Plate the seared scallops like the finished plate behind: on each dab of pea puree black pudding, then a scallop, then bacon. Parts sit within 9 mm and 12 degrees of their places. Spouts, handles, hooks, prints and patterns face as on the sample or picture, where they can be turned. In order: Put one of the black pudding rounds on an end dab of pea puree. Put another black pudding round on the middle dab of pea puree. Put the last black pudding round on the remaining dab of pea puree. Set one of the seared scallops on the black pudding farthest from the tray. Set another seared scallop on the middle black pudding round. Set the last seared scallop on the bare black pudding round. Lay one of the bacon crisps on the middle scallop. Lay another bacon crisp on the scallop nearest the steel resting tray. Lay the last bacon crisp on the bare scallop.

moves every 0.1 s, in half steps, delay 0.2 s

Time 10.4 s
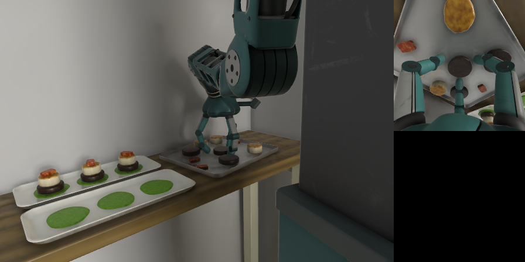C513 R515559433500600500443500418065t500459653i535520652m465520652e524504356

R500500500
Rt500505500i496498500
Rt500504500i496498500m504498500
R502498498t500504500i496498500m504498500
Rt500504500i496498500m504498500
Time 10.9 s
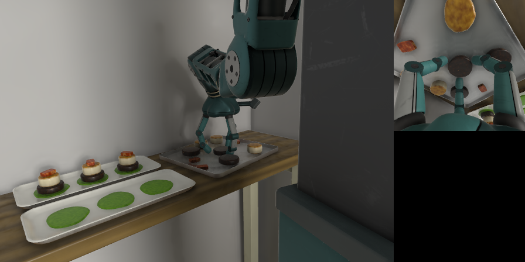C513 R515559434500600500443500418055t500465652i531518652m469518652e524504356

Rt500504500i496498500m504498500
Rt500501500i499499500m504498500
Rt500502499i497498499m503498499
Rt500503499i496497499m503498499
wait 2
R500488500
R498476498
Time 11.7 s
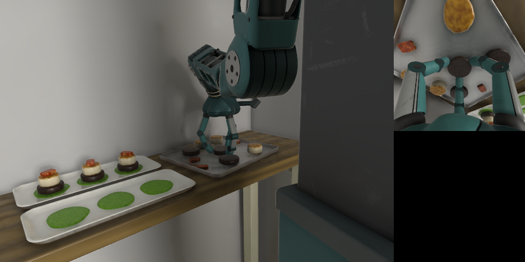C513 R515559433500600500443500418047t500469652i528516652m472516652e524504356

R485464485500498500500
R470460470500494500500
R452472450500490500500
R435488433500488500500
R427496424500486500500
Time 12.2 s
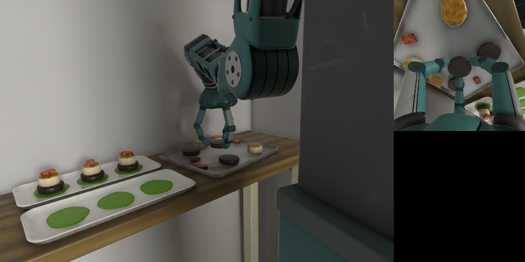C513 R511552429500600500446500416047t500469652i528516652m472516652e524504352

R427500424500484500500
R427502426498484502500
R427500426498484502500
R427500426498482502500
R427500426498482500500
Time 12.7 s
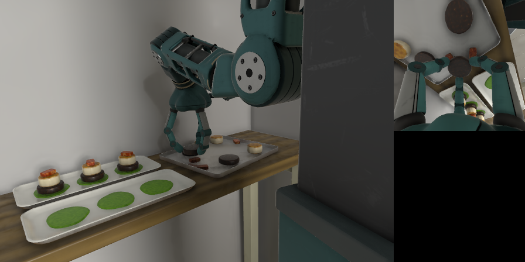C513 R492551409501600500458501409047t500469652i527516652m472516652e527505343

R427500424498482500500
R427502424498482502500
R425502426498482502500
R425500426498482502500
R425500426498482502500
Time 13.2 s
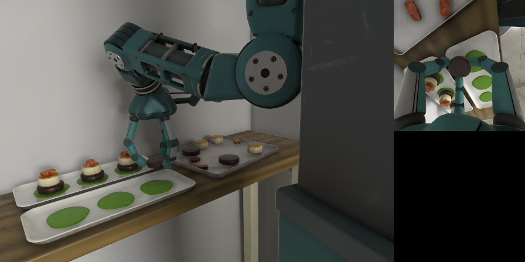C513 R473551389501600500474501404046t500469652i527516652m472516652e525505343

R425500426498484500500
R425500424498484500500
R427500426500484502500
R435500433500488502500
R442502442498490500500
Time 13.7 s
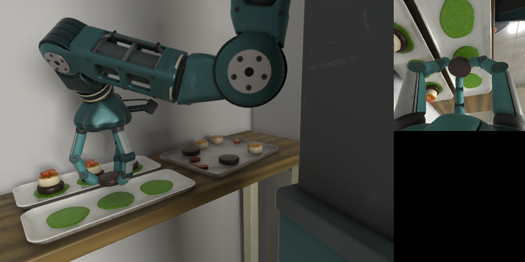C513 R453551369501600500489500401046t500469652i527516652m472516652e514504343

R459506459498492500500
R476508474
R489504489
hold
R500500500
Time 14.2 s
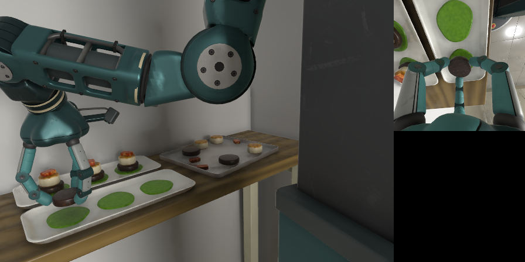C513 R441552357501600500496501400046t500469652i527516652m472516652e506502341

hold
Ri498498499m502497499
hold
hold
R502508496500498500500
R502514494i498498499m502497499
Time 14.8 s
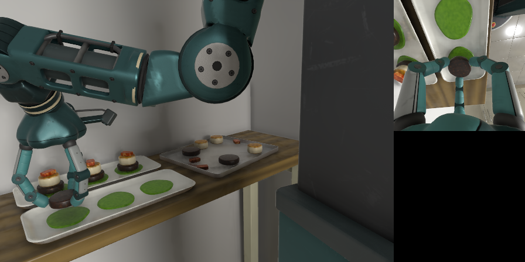C513 R441552357500600500496500400046t500469652i527516652m473516652e506502341

R502520494500498500500i498498499m502497499
R500522496i498498499m502498499
R500520498i498498499m501498499
R500514500i498498499m501498499
Ri498498499m501498499
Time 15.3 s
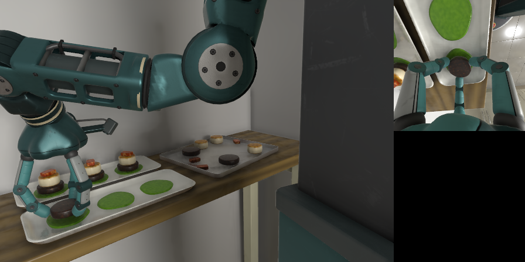C513 R442557356501600500497500400045t500469652i527516652m473516652e507502341

Ri498498499m502497499
Ri499498500m502497500
Ri499498500m501497500
Ri499498500m501498500
Rt500501500i499499500m500499500
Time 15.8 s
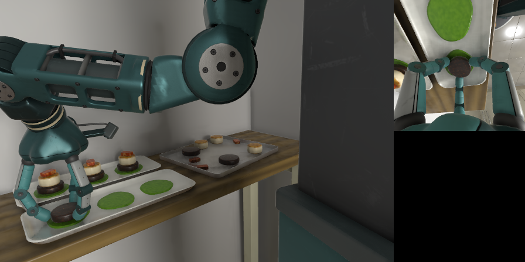C513 R442558356500600500497500400046t500469652i527516652m473516652e507503341

Rt500499500i500500499m500500499
Rt500498500i501501500m499501500
Rt500498500i502501500m498501500
Rt500497500i502501500m497502500
R500498500t500494500i505503500m495503500
